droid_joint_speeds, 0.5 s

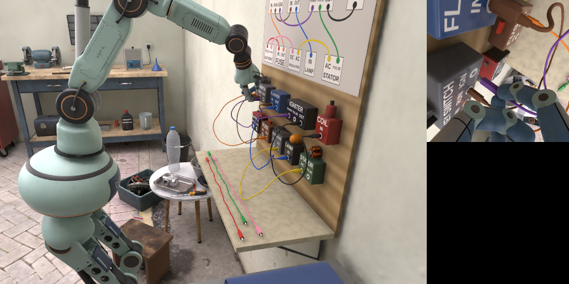R joints -1 19 89 -151 -47 -17, 591 99 275, 34 36 -87, -93 4 -35, 14, tips 0 28 102, 7 4 143, -7 4 143. Torso joints 280. Base. Camera 329 -1035 547, 9 92 -37, 100 -9 1

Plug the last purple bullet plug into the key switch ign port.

[-0.01, 0.07, -0.12, -0.03, -0.04, 0.04, 0.99, 0.000, 0.000, 0.000, 0.000, 0.000, 0.000, 0.000, 0.000, 0.000, 0.000, 0.000, 0.000, 0.000]
